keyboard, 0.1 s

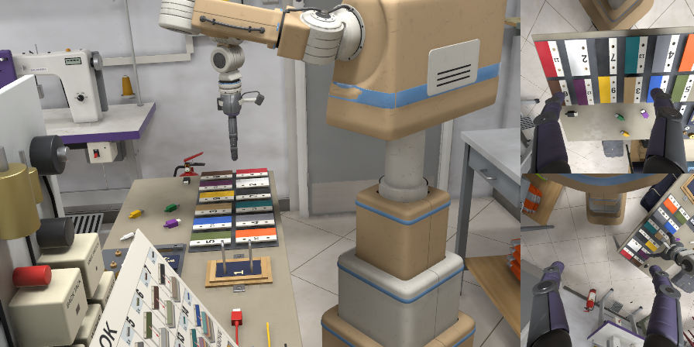R 154 96 1488, 0 100 0, -79 0 -61, 126, tips 0 -74 146, 0 74 147. L -95 463 1347, 0 100 0, 4 0 -100, 126, tips 0 75 146, 0 -74 147. Base. Camera 623, -2 38 93, 100 6 0

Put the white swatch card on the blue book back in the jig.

L> d3 f7 w6 x6 thumb 0 -9 0 index 0 10 0
